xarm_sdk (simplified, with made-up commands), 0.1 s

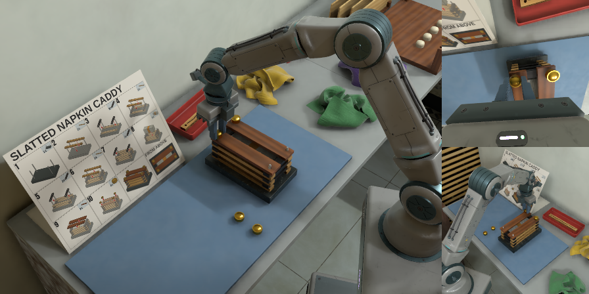R 590 -153 143, 1 0 -100, -49 -87 0, 24. Base. Camera 350 759 1091, 17 -66 -73, -97 -24 0
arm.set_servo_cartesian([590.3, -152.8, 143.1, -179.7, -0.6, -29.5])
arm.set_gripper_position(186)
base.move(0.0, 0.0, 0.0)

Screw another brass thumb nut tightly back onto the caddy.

arm.set_servo_cartesian([590.4, -152.8, 142.1, -179.5, -0.2, -58.0])
arm.set_gripper_position(1)
base.move(0.0, -0.1, 0.0)
